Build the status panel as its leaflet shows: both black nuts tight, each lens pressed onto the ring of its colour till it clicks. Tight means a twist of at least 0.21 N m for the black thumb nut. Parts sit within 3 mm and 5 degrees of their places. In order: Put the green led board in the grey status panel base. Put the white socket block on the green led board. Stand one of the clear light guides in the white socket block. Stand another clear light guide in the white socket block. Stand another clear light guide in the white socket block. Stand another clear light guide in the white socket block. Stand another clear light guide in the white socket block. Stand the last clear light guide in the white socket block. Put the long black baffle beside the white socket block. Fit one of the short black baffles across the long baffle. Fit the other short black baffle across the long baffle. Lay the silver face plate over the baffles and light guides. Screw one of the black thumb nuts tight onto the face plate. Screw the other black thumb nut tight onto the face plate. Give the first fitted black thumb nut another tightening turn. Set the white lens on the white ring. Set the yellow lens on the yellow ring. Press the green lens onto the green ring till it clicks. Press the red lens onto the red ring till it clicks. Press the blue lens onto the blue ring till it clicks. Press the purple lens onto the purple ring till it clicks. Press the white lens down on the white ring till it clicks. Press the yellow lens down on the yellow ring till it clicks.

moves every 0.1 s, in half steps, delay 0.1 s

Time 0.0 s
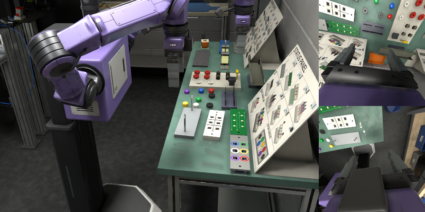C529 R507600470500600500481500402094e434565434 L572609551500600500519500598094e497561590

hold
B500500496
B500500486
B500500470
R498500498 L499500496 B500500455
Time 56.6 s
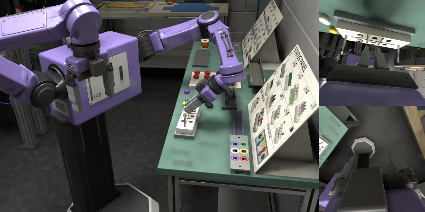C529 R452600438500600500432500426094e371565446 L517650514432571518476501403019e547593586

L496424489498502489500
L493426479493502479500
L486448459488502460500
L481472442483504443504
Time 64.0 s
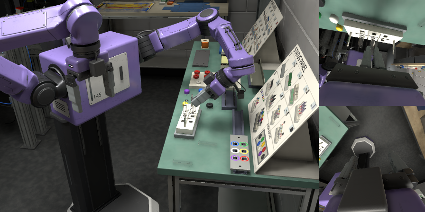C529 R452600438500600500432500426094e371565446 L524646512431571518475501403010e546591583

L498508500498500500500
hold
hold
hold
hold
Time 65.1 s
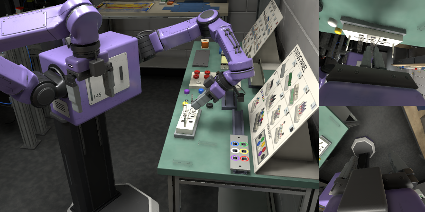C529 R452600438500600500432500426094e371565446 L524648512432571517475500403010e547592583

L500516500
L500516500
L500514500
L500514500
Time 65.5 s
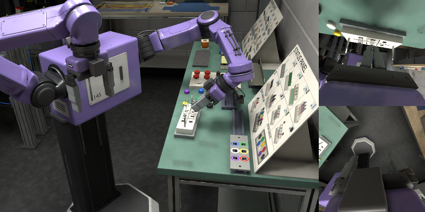C529 R452600438500600500432500426094e371565446 L524650512432571517475500403010e547593583

L500512500
L500510500
hold
hold
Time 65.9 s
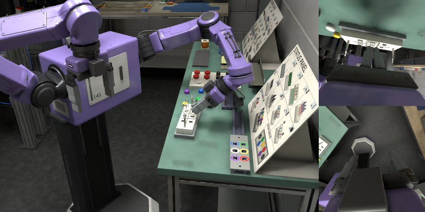C529 R452600438500600500432500426094e371565446 L524652512432571517475500403010e547594582

hold
L500500500500500500515
L500500500500500500509
hold
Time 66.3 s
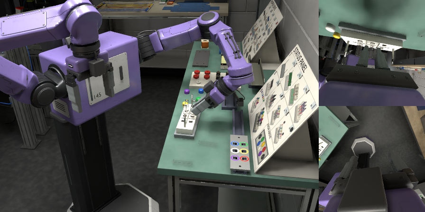C529 R452600438500600500432500426094e371565446 L524652512432571517475500403019e547594582

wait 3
R487500494e491510492 L500492500
R472500485e478524484 L500480500
R448506473e460550473 L498456500
R427516462e447572465 L496434497500500498500
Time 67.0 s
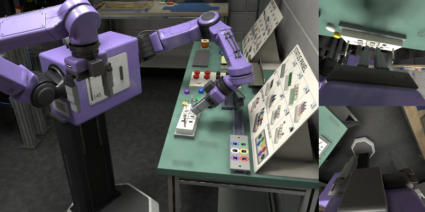C529 R450600437500600500432500426094e368568444 L524651512431571517475500403019e547593583

R420538457e440596458 L492424487498500489500
R422560457e443612454 L489426470496500477500
R433582463e450622457 L480448446489500458500e480452476
R446592471e459622465 L474470423485500441504e474448461
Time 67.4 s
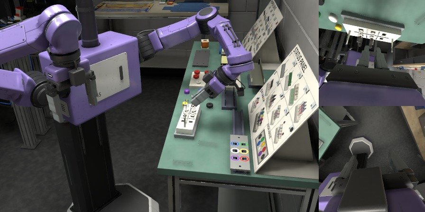C529 R439606430501600500432501426094e359583437 L523640509436575516476500403019e544586582

R459584477e470604475 L469490404482500426500e466444446
R472566485e478580484 L467500393479498420500
R483540491 L465506389476498413500
L466508387474498413500
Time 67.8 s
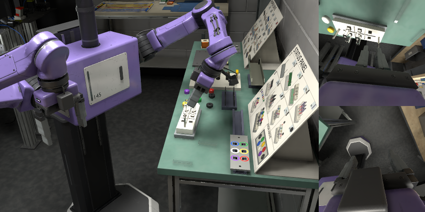C529 R432618427500600500432501426094e355598434 L519638495469595509476502403023e539577572

R498508500 L466514387474500411500
L469518392475500415500e411442398
L477516419482500436500e442476420
L486510451e486514449
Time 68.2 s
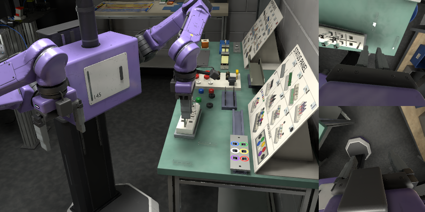C529 R432620427500600500432500426094e355598434 L514640478514599498477502403023e527568557

Le524542476
L498506486496500489500e532552479
L492524462491500470500e496534449
L481542432486500447500e446514410
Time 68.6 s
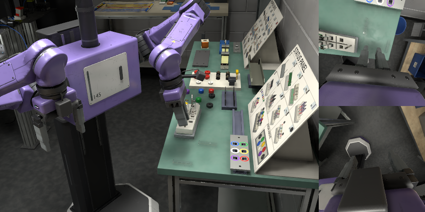C529 R432620427500600500432500426094e355598434 L513641474526596495477501403023e529574552

L468560408483500430500e402504383
L465566405482500426500e381512375
L470558420482500438500e396526394
L481546442485500453500e420530422
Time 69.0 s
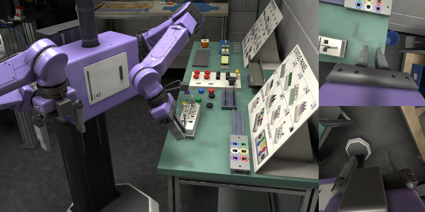C529 R432620426500600500432500426094e355598434 L509650461556582489478502402023e514576534

R502498502 L489526466
L495514483494502485500
hold
hold
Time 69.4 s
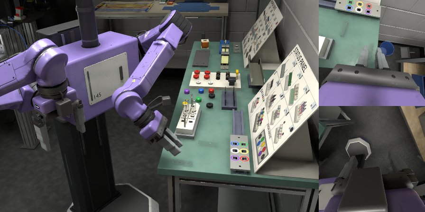C529 R432620426500600500432500426094e355598434 L507654455569571485478500402023e508579528

hold
L502502502500500500500
L502514502
L500530500500498500500
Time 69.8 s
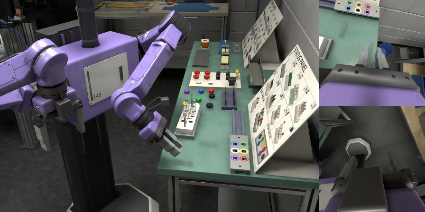C529 R432620426500600500432500426094e355599434 L507655455569571484478500403023e508579528

L500546500
L500554500
L500550502e501526484
L500538502
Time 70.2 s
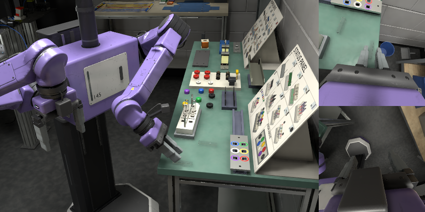C529 R432620426500600500432500426094e355598434 L507662455569570485479500402023e508582526

hold
hold
L500504500
hold
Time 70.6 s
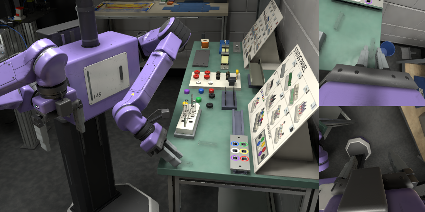C529 R432620426500600500432500426094e355598434 L507665455569570485478500402023e508584525

hold
hold
L500500500500500500477
hold
hold
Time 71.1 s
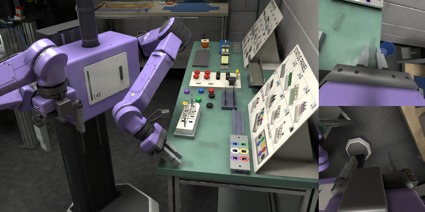C529 R432620426500600500432500426094e355598434 L507665455569571485478500402011e508584525

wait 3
L500492500
L500482502
L501462506501500506500
L504444515504500513500
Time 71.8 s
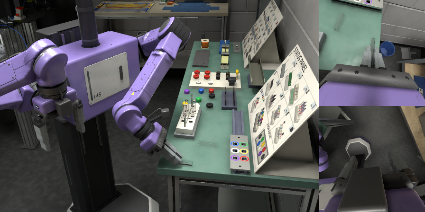C529 R432620426500600500432500426094e355598434 L507663455569571485478500402010e508583526

L506418527506500525500e548460554
L510400540508500536500e565458573
L510384552511500546500e578458592
L512378561513500555500e579464600
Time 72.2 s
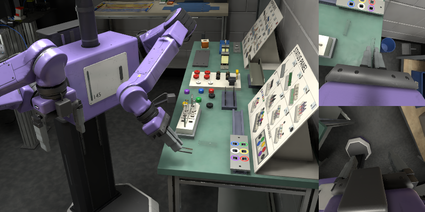C529 R432620426500600500432500426094e355599434 L508649460557581487478500402010e516576536

L513378571516502563500e578474606
L513384579519502570500e576488606
L512404587520502578500e575506601
L513426593521502582500e572522595
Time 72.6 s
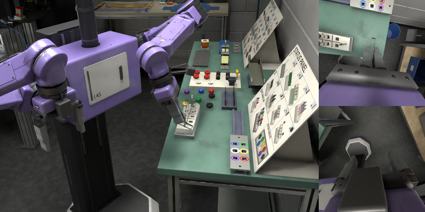C529 R432620426500600500432500426094e355598434 L510632471526596494477500403010e528573552

L513456595522502587500e571538589
L514478598522502587500e568552582
L514500598524502589500
L514512598524502589500
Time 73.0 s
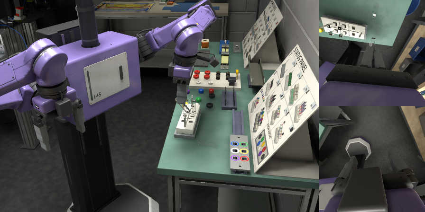C529 R432620426500600500432500426094e355598434 L512626486481598504477500403010e539580566

L515520596524502587500
L515524592521502582500
L514522575517502568500
L511518557514502551500
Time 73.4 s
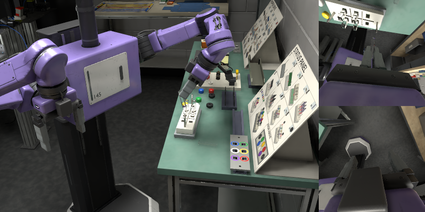C529 R432620426500600500432500426094e355598434 L514629500442580514476500403010e546590576

L507512534509502532500
hold
L501504506503500507500
hold
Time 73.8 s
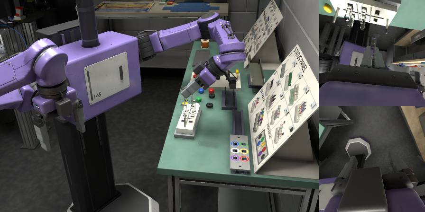C529 R432620426500600500432500426094e355598434 L514631504432571518475500403010e547593578

hold
hold
L500520502
L500540502
L500566502e510536502
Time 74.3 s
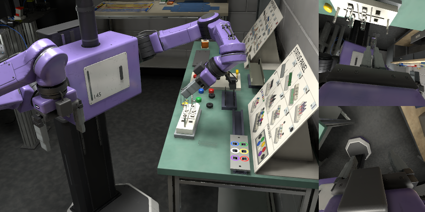C529 R432620426500600500432500426094e355598434 L515632504431571518475500403010e547594578

L500580502
L500576500
L500560500
L500536500
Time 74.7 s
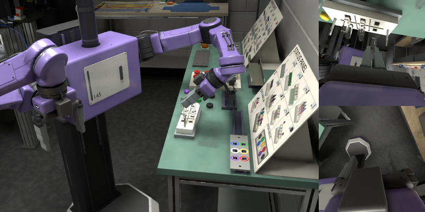C529 R432620426500600500432500426094e355598434 L515643504431570518475500403010e549600578

hold
hold
hold
hold
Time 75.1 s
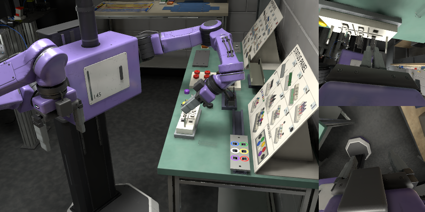C529 R432620426500600500432500426094e355598434 L515647504431571518475500403010e549601578

hold
L500502500
L500504500
L500508500
L500512498
L500514498498500498500
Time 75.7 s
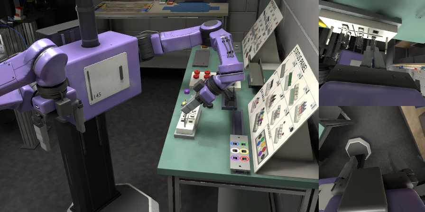C529 R432620426500600500432500426094e355598434 L515647504431571518476500403010e549601578

L500516500
L500518500
L498516500500500500500
L500514500
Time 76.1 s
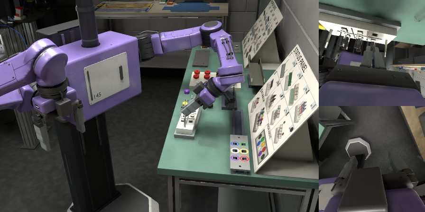C529 R432620426500600500432500426094e355598434 L515650504432571517475500403010e549602578

L500514500
L500514500
hold
L500506500
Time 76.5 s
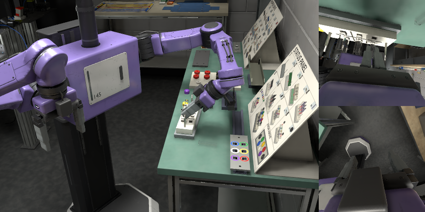C529 R432620426500600500432500426094e355598434 L515652504432571517475500403010e549603578

hold
hold
L500502502500500500515
L500502502500500500509
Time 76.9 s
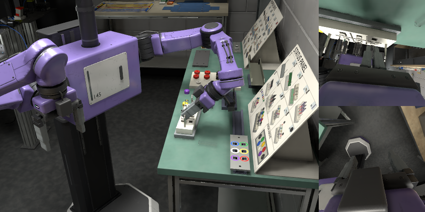C529 R432620426500600500432500426094e355598434 L515652504432571517475500403024e549603578

hold
L500500500
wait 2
L500492500
L500482500
L500462500
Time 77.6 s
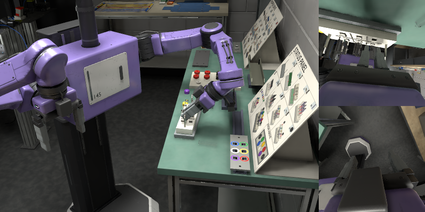C529 R432620426500600500432500426094e355598434 L515652504432571517475500403019e549603578

L500442500
L503428494499500496500
L508424487498502488504
L519438469492502472500e487460478
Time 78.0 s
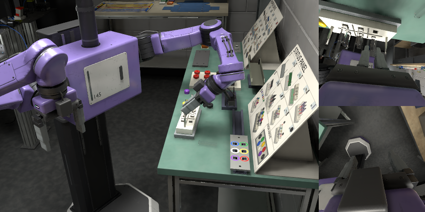C529 R432620426500600500432500426094e355598434 L515644504432572517476500403020e548598578

L532460451489504458500
L544486432485504443500
L554508420480504434500
L556534416479504430500
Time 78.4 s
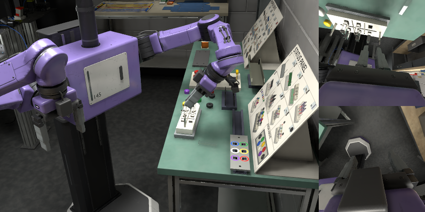C529 R432620427500600500432500426094e355598434 L520638497450586514474500404023e546592572

L556556416479504432500
L553578424480504438500e493514454
L547590433483504444500e498528461
L537582449485504457500
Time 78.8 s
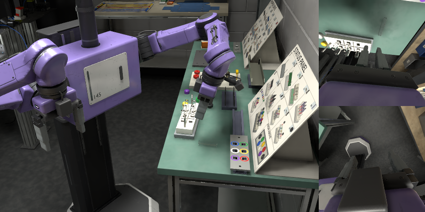C529 R432620426500600500432500426094e355598434 L528646484483598506472501404023e544592564

L524566463489504470500
L514542478491502480500
hold
hold
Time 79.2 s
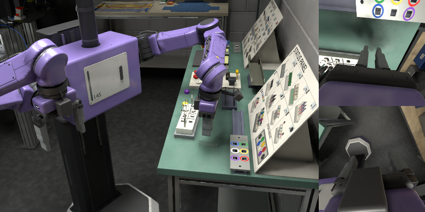C529 R432620426500600500432500426094e355598434 L532656479499600501470501405023e544595561

hold
L500502502500500500500
L500500502
hold
L500502500
